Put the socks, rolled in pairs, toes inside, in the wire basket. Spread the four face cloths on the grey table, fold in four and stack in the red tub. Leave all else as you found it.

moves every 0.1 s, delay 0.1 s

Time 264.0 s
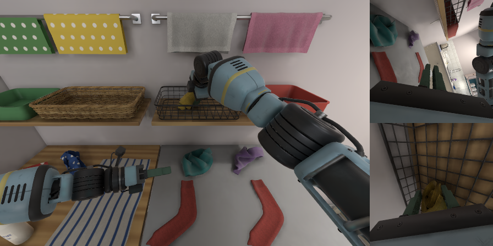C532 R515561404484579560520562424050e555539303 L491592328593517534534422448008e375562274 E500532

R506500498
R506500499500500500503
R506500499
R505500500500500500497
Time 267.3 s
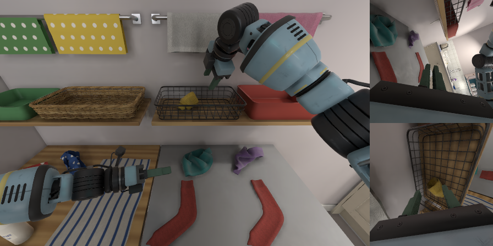C532 R527536385484578560520562424053e579532302 L491592328593517534534422448008e375562274 E500532

hold
E500502
E500518
E500545
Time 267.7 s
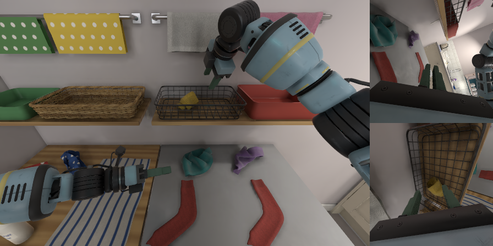C532 R527535384484579560520562424053e579532302 L491591328593517534534422448008e375562274 E500532

E500571
E500580
E500566
hold
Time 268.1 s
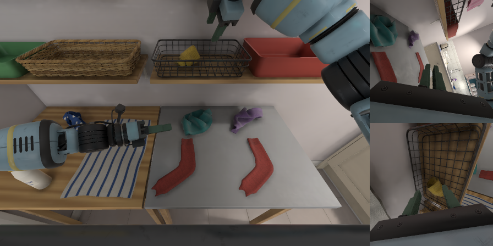C548 R527530387484579560520562424053e579526305 L491586331593517534534422448008e375556277 E500549

hold
hold
hold
hold
hold
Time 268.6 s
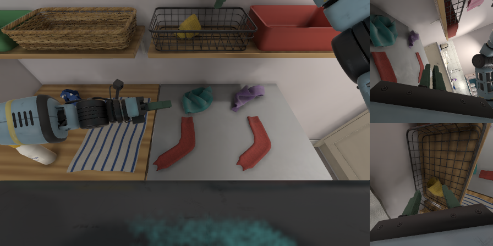C554 R527528389484579560520562424053e579525306 L491584332593517534534422448008e375554278 E500554

hold
B500498500
B500493500
B500485499
R503500500 B500477499
B500472499
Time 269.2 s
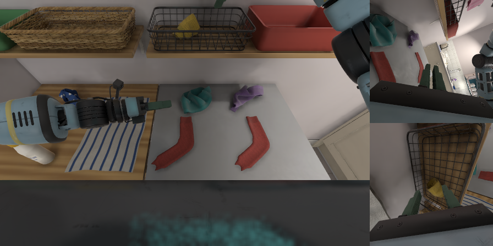C554 R527528389485579560521562424053e580525306 L491584332593517534533422448008e376554278 E500554

B500471499
B500473499
B500478499
B500486499
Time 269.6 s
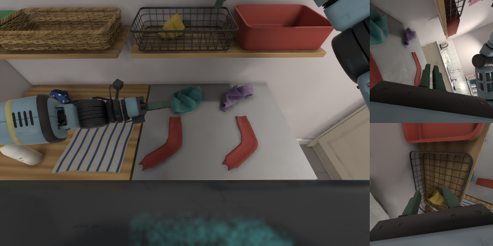C554 R527528389484579560520562424053e578525306 L491584332592517534534422448008e374554278 E500554

R498500500500501500500
hold
hold
hold
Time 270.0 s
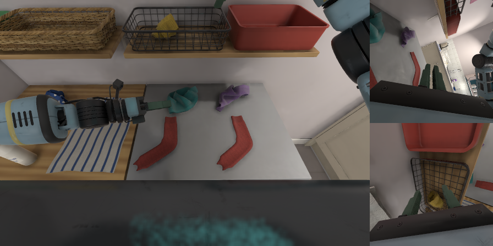C554 R527528389484579560520562424053e579525306 L491584332592517534534422448008e375555278 E500554

hold
hold
hold
hold
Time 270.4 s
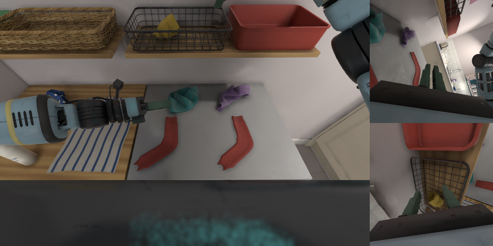C554 R527528389485579560520562424053e579525306 L491584332592517534534422448008e375554278 E500554

hold
hold
hold
L501499500501501500500
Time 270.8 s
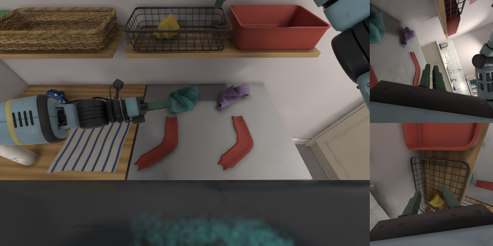C554 R527528389485579560520562424053e579525306 L491584332593517534534422448008e375554278 E500554

L503498499503502500500
L506496498507503500500
L510494496511505501500
L514492494515508501500
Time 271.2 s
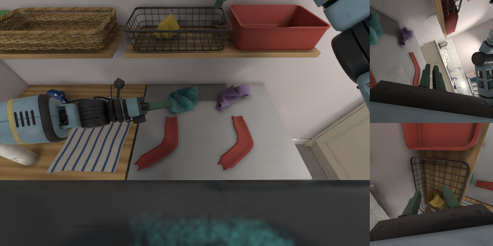C554 R527528389485579560520562424053e579525306 L493583332593515532532425443008e376555279 E500554

L516491492518510501500
L519490488522511500500
L521490485525513500500
L523491482527515500500
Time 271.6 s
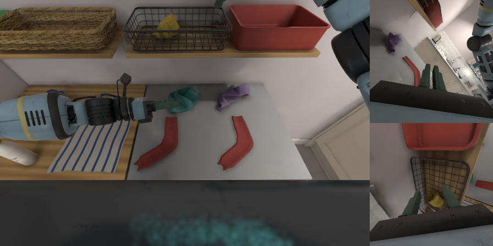C554 R527528389485579560520562424053e579525306 L500579328597509522523444420008e379555283 E500554

L524491478531516500500
L525493474533518499500e517506514
L524495471535520498500
L523500467538521498500
